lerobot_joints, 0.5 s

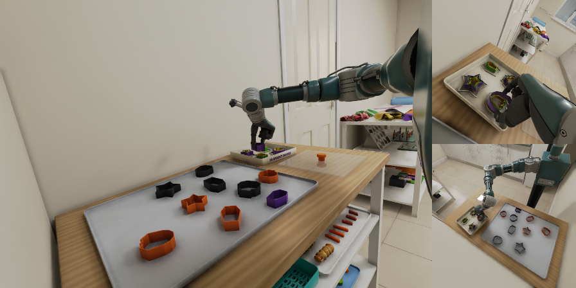R joints 81 64 -83 93 48 -99 126, 567 -440 940, 23 -1 -97, -9 -100 -1, 27, tips 15 17 124, 16 73 125, 7 45 62, -10 42 56, -22 42 51. Torso joints 666. Base. Camera 128 314 1147, 65 -73 -21, -75 -65 -12
{"j1.pos": 80.5, "j2.pos": 64.0, "j3.pos": -83.4, "j4.pos": 92.7, "j5.pos": 48.4, "j6.pos": -99.1, "j7.pos": 125.9, "grip.pos": 28, "thumb_x.pos": 14.9, "thumb_y.pos": 16.7, "thumb_z.pos": 124.2, "index_x.pos": 15.6, "index_y.pos": 73.2, "index_z.pos": 125.4, "middle_x.pos": 6.7, "middle_y.pos": 44.6, "middle_z.pos": 62.5, "ring_x.pos": -10.0, "ring_y.pos": 42.2, "ring_z.pos": 56.3, "little_x.pos": -21.8, "little_y.pos": 41.6, "little_z.pos": 51.1, "t1.pos": 666.2, "forward.pos": 0.0, "left.pos": 0.0, "turn_left.pos": 0.0}

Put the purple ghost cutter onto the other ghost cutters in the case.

{"j1.pos": 79.2, "j2.pos": 65.0, "j3.pos": -83.1, "j4.pos": 91.0, "j5.pos": 48.2, "j6.pos": -98.7, "j7.pos": 126.6, "grip.pos": 12, "thumb_x.pos": 15.8, "thumb_y.pos": 28.4, "thumb_z.pos": 122.5, "index_x.pos": 16.8, "index_y.pos": 61.0, "index_z.pos": 123.2, "middle_x.pos": 6.8, "middle_y.pos": 44.6, "middle_z.pos": 62.4, "ring_x.pos": -10.5, "ring_y.pos": 41.7, "ring_z.pos": 56.8, "little_x.pos": -21.1, "little_y.pos": 40.7, "little_z.pos": 51.7, "t1.pos": 666.2, "forward.pos": 0.0, "left.pos": 0.1, "turn_left.pos": 0.0}
